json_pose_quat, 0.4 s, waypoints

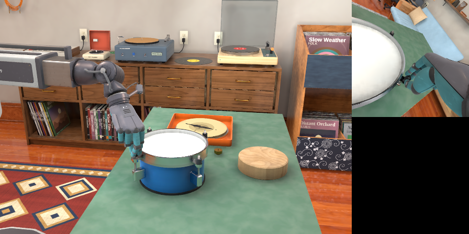R 576 -381 131, -1 0 -100, 32 -95 -1, 7, tips 15 37 122, 24 60 122, 6 58 123, -8 29 64, -17 31 57. Base. Camera 449 -1343 592, 24 91 -35, 97 -25 0
{"arm": {"position": [0.576, -0.381, 0.131], "rotation": [0.002, -0.987, -0.162, 0.005], "gripper": 0.007, "thumb": [0.015, 0.037, 0.122], "index": [0.024, 0.060, 0.122], "middle": [0.006, 0.058, 0.123], "ring": [-0.008, 0.029, 0.064], "little": [-0.017, 0.031, 0.057]}, "base": [0.000, 0.000, 0.000]}

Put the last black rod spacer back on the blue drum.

{"arm": {"position": [0.575, -0.381, 0.123], "gripper": 0.000, "thumb": [0.015, 0.044, 0.120], "index": [0.023, 0.058, 0.122], "middle": [0.006, 0.054, 0.121], "ring": [-0.008, 0.029, 0.063], "little": [-0.016, 0.031, 0.057]}}
